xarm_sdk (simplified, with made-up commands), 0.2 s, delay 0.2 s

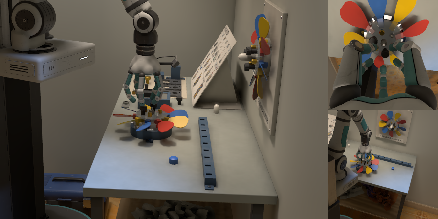R 433 87 121, 0 0 -100, -34 -94 0, 55, tips 0 -36 146, 33 -11 146, 21 28 146, -20 29 146, -33 -11 146. Camera 1183 -1358 614, -40 86 -31, 90 43 3
arm.set_servo_cartesian([432.9, 86.7, 120.6, 180.0, 0.2, -19.6])
arm.set_gripper_position(296)
arm.move_thumb(0.0, -35.9, 146.5)
arm.move_index(33.3, -11.3, 146.3)
arm.move_middle(20.9, 28.5, 145.9)
arm.move_ring(-20.4, 28.7, 146.1)
arm.move_little(-33.4, -10.9, 146.3)

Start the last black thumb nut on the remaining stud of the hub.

arm.set_servo_cartesian([432.8, 136.9, 119.9, 181.7, 0.8, 17.6])
arm.set_gripper_position(302)
arm.move_thumb(0.0, -36.2, 146.5)
arm.move_index(34.5, -12.0, 146.3)
arm.move_middle(21.2, 29.1, 145.9)
arm.move_ring(-21.0, 29.3, 146.1)
arm.move_little(-34.0, -11.3, 146.3)
